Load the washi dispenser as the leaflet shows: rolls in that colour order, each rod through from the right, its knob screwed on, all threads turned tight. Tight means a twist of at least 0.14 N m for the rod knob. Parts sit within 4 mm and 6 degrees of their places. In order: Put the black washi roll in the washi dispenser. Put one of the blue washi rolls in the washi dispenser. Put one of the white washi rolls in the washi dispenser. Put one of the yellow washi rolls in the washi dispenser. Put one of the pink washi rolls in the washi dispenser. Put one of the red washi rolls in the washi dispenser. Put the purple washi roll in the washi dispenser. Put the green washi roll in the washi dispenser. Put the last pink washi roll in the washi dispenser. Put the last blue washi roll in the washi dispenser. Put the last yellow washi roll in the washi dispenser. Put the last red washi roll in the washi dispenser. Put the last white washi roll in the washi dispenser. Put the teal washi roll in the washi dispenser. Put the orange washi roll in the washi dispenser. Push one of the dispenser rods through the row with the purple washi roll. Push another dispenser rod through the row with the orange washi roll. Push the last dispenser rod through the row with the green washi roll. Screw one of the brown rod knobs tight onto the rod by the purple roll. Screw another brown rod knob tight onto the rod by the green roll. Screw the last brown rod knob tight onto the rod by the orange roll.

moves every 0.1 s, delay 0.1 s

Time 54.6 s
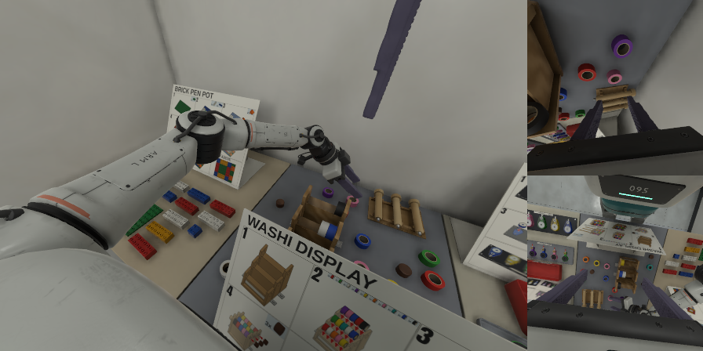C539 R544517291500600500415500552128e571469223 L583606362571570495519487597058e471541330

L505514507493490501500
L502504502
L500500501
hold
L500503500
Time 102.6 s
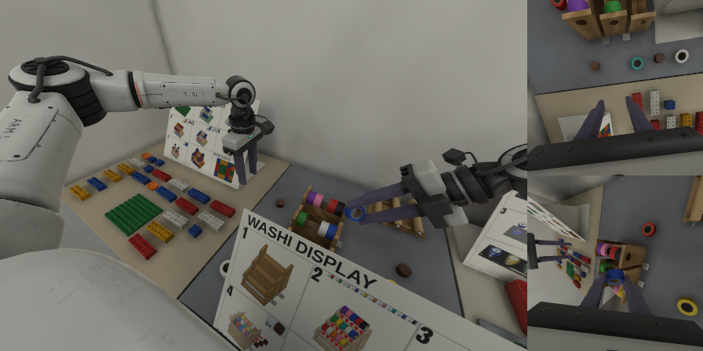C539 R556586322439573531567568469041e615521229 L488594364502600503447504415050e420519328

R489493511524475487500
R490496513524475487500
R492499515524475487500
R493501516525475487500
R494503517524475487500
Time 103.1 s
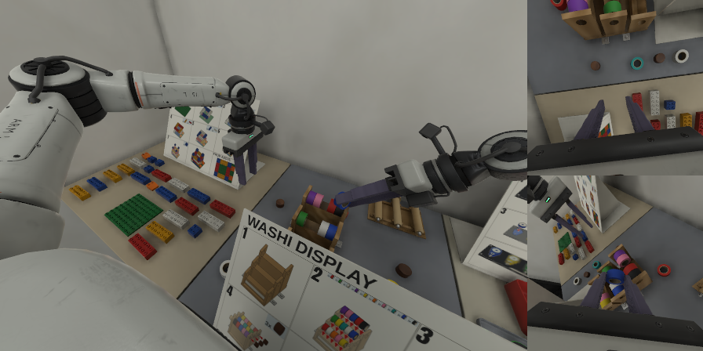C539 R551584329442573536581548534041e614525233 L488594364502600503447504415050e420519328

R494505518524476486500e494510512
R494506520524476486500e493511513
R495507519523477487500e494513511
R497506516519481489500
R497504511515486491500
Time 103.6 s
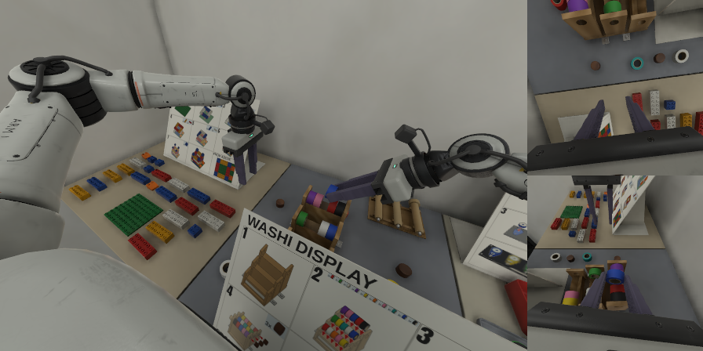C539 R548587339443571541561503579041e611531239 L488593364502600503447504415050e420519328

R498501506508492495500
hold
hold
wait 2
R500501499
R501503499
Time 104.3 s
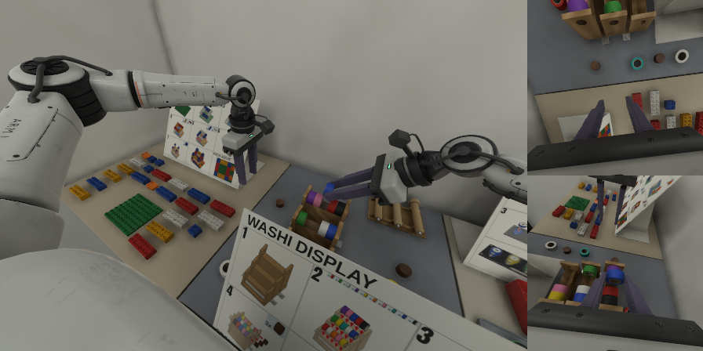C539 R547587341444571543553491584041e610533241 L488593364502600503447504415050e420519328

R501511499
R500518500
R500522500
R500522500
R500519500
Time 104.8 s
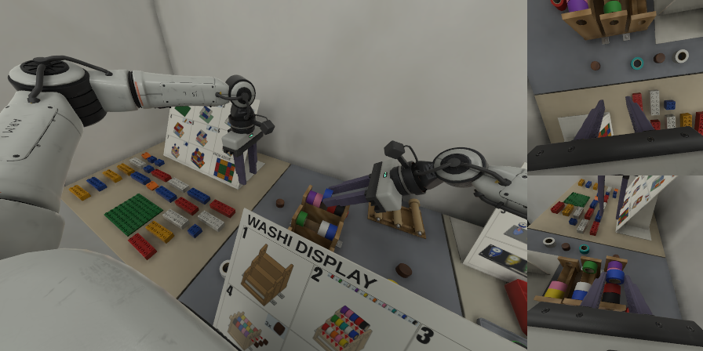C539 R548594341443571543553491584041e610537241 L488593364502600503447504415050e420519328

R500514500500500500510
R501510499500500500509
hold
hold
hold
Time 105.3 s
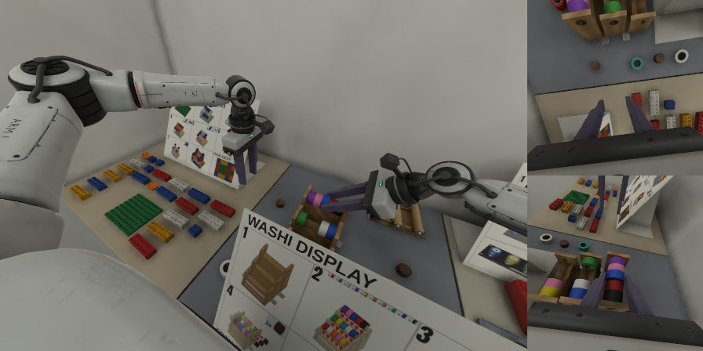C539 R548600340443570543553492584051e610541241 L488593364502600503447504415050e420519328

R500498501500500499500
hold
hold
hold
hold
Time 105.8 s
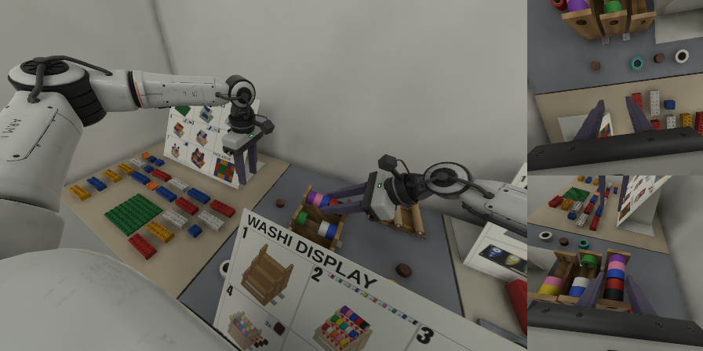C539 R548600341443570543553491584051e610541241 L488593364502600503447504415050e420519328

R502487497
R505475493500501500507
R512471483499503500500
R519476472498507501500
R526486461498511501500
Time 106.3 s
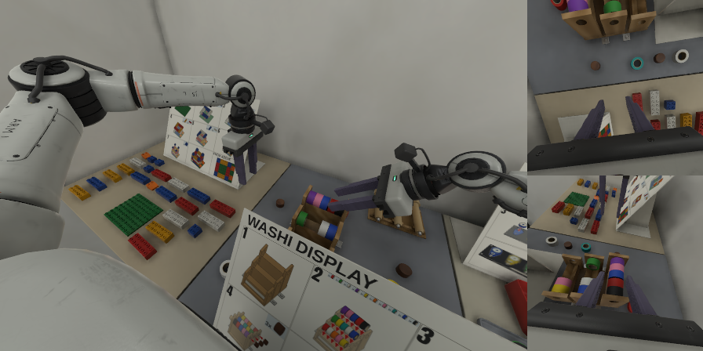C539 R552590335445571544556492582051e613536237 L488593364502600503447504415050e420519328

R530499454498514501500e524484445
R530511453498514502500e519491446
R529520455497514502500
R528527458497513502500
R526532460498512502500
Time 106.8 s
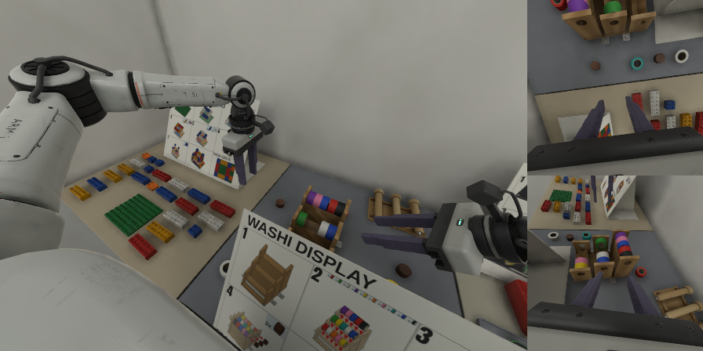C539 R567594311456571555576496565058e624530209 L488594364502600503447504415050e420519328

R524536461499512502500
R522536464499511502500
R518530472499509502500
R513522480499506501500
R507512489499503500500
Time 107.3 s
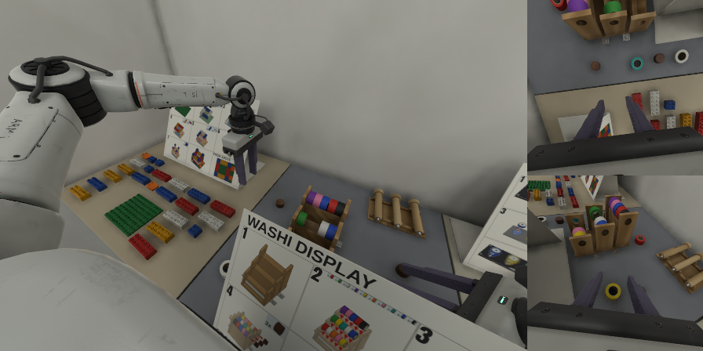C539 R579612293465570562588500548058e625537186 L488594364502600503447504415050e420519328

hold
R500501500
hold
R501502500
R501514501
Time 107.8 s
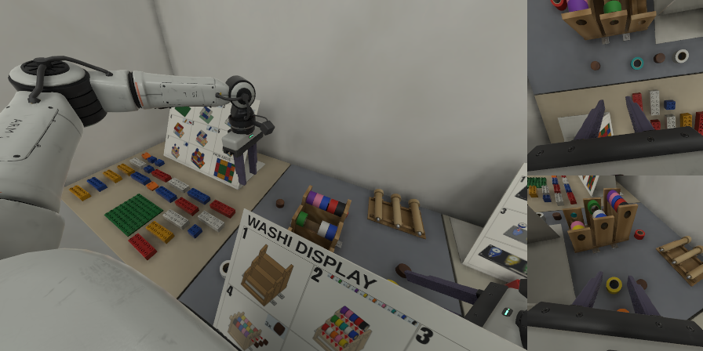C539 R580614291467571562588500547058e625538183 L488594364502600503447504415050e420519328

R500526501e502504512
R500527501
R501520500
R501511500500501500500
R500504500
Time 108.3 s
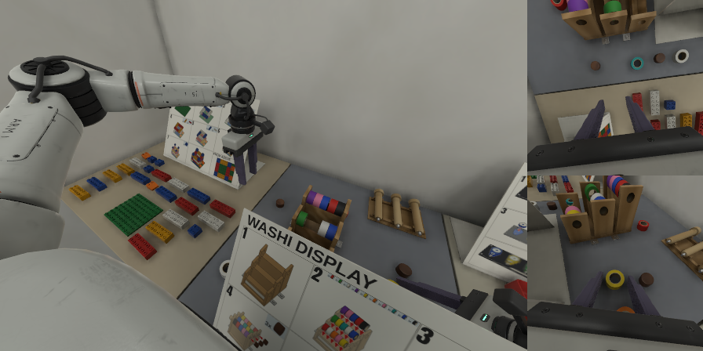C539 R580625291466571562588500547058e625540187 L488593364502600503447504415050e420519328

hold
R500500500500500500481
hold
hold
hold
hold
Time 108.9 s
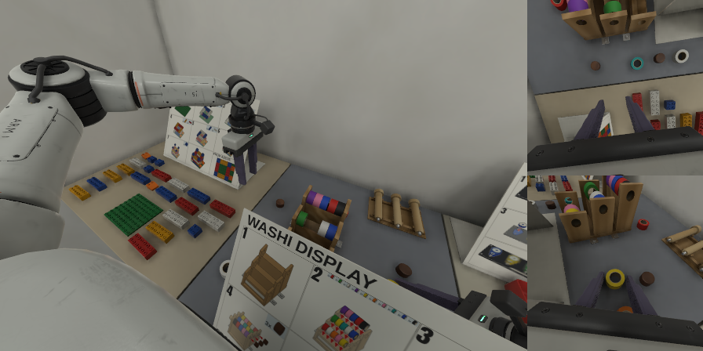C539 R580625291467571563588500547042e626540188 L488593364502600503447504415050e420519328

hold
R500499500500500500496
hold
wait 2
R499486501499501501500
R498472504498503503500
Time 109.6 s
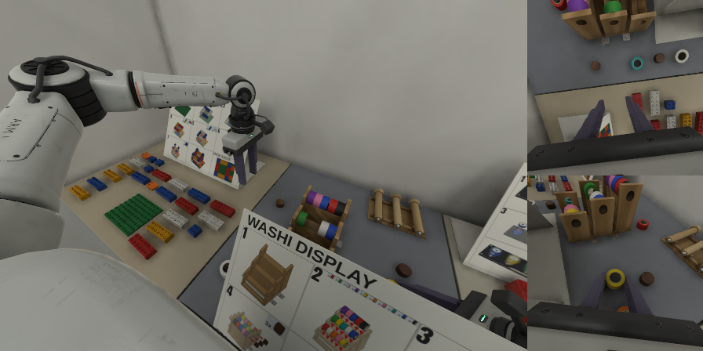C539 R580625291467571563588500547042e626540188 L488594364502600503447504415050e420519328

R495462513493510509500
R490458523488517517500
R487458530485521521500
R487460532484524523500
R486461531484524523500
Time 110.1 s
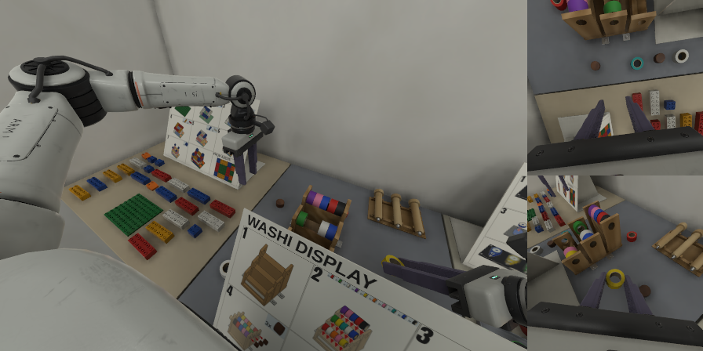C539 R576605300465573559594527523042e626534193 L488594364502600503447504415050e420519328

R485463530484524523500
R484469528483525523500e493481532
R482475525483525522500e491481531
R480481522483525521500e490484529
R479487519482525521500e490487526
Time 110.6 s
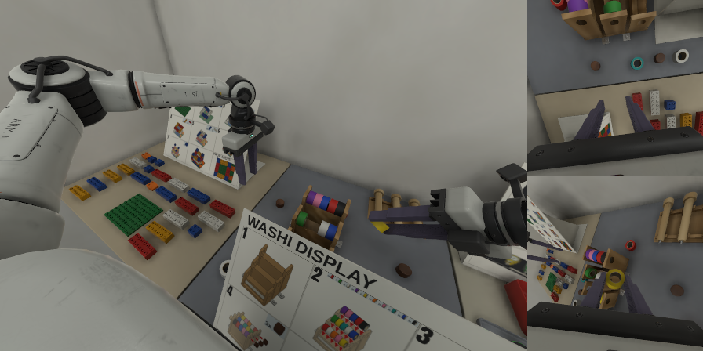C539 R568587316459574553570563467042e623524211 L488594364502600503447504415050e420519328

R477493516482525521500e489488525
R476497513482524521500e489490523
R474502511481524521500
R473505510480525521500
R472509507480525520500
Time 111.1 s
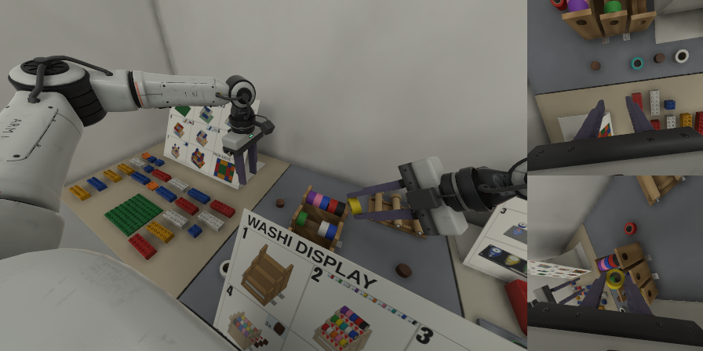C539 R555584325452574548517561423042e617518225 L488594364502600503447504415050e420519328

R471512505480524520500
R470515504480524520500
R471516504481523519500
R476513503484519515500
R482510502488514511500
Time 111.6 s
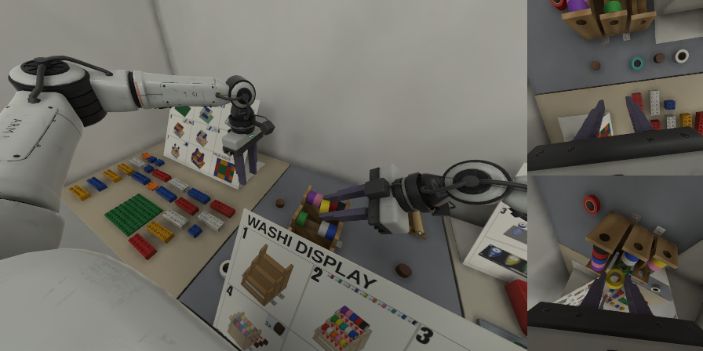C539 R539591328445571544460524411042e610517236 L488594364502600503447504415050e420519328

R491505501494508506500
hold
hold
R500500500500499500500
R500500500
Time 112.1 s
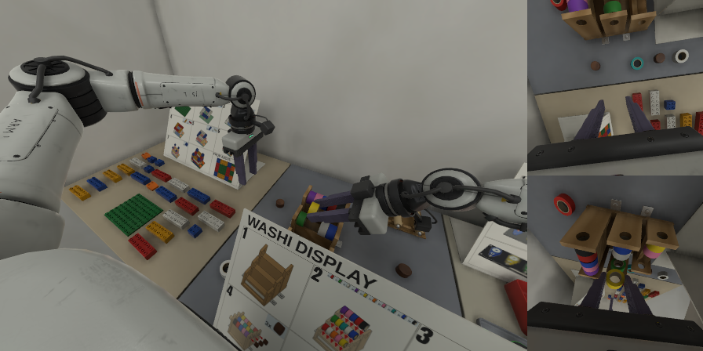C539 R534593328444570544447509416042e607516240 L488594364502600503447504415050e420519328

hold
R500501500
R499510500499500500500
R499519500
R499524500
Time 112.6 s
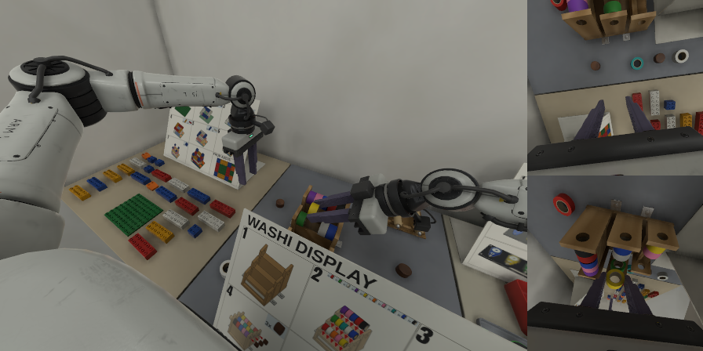C539 R534595329443571543447509416042e607518240 L488594364502600503447504415050e420519328

R499524500500501500500
R499520500
R499514500500500500510
R500507500500500500508
R500502500
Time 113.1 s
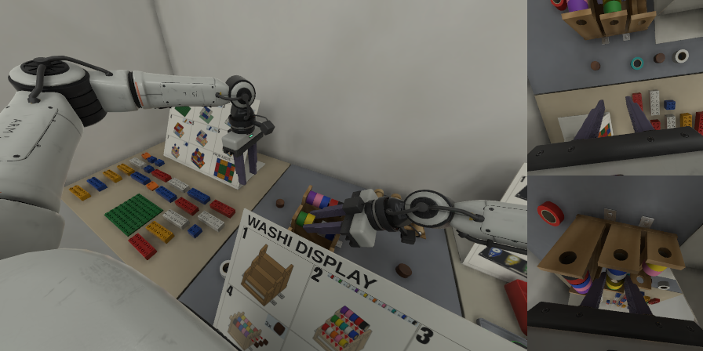C539 R533606328443571543447508416042e607524243 L488594364502600503447504415050e420519328

hold
hold
hold
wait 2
R499501500495500493500
R499502500490501486500
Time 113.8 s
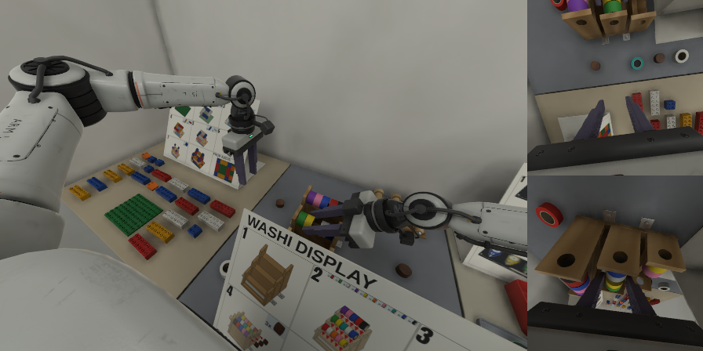C539 R533607328444571543447508416050e607524243 L488594364502600503447504415050e420519328

R500503501486501480500
R502504500483501475500
R503502500481502472500
R503501499481502472500
R502500499485502477500e447506522
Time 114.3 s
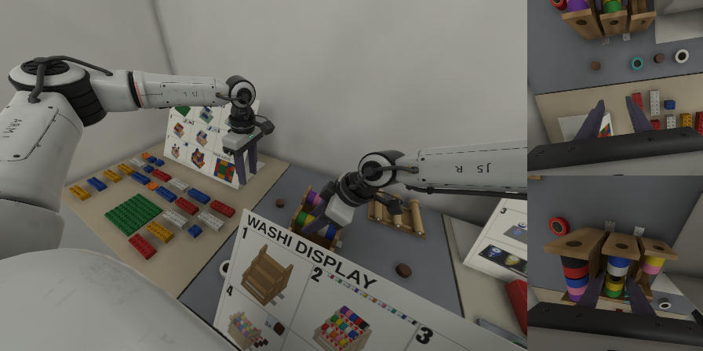C539 R534608328477595520447505415050e579505258 L488594364502600503447504415050e420519328

R501499499489501483489
R501500499494501491500e483510508
hold
hold
hold
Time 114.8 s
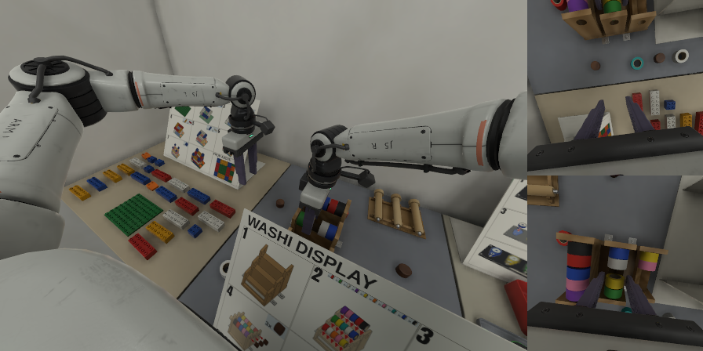C539 R534608328502600503447503416050e563509265 L488594364502600503447504415050e420519328

hold
hold
hold
R499500500500500500509e503503500
hold
hold
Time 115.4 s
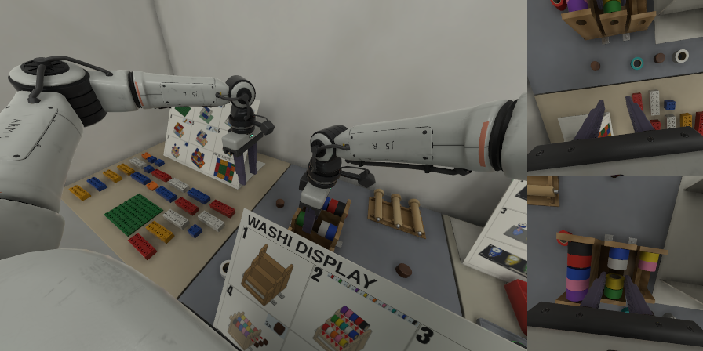C539 R534608328502600503447504416042e563509265 L488594364502600503447504415050e420519328

hold
hold
hold
R500485500500499500500e506497498
R501470501501496500507e511491494
R508465505504485500500
